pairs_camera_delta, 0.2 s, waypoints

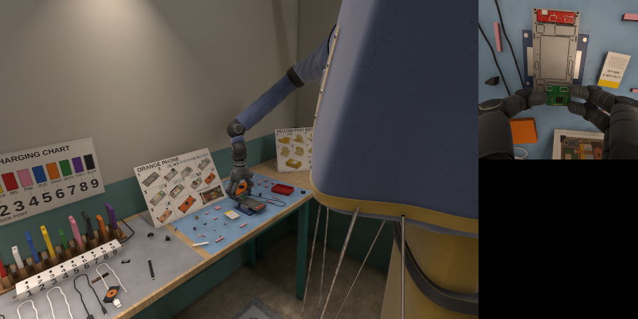R 10 196 1339, 5 94 33, -72 26 -64, 34, tips 0 -29 159, 15 27 160, -15 27 160. Base. Camera 676, -5 -94 -33

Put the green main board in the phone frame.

position x=+1 y=+7 z=+2 grip=-15 thumb thumb_x=+0 thumb_y=+3 thumb_z=-1 index index_x=+0 index_y=-2 index_z=-1 middle middle_x=+0 middle_y=-3 middle_z=-1 | base forward=+0 left=+0 turn_left=+0.0
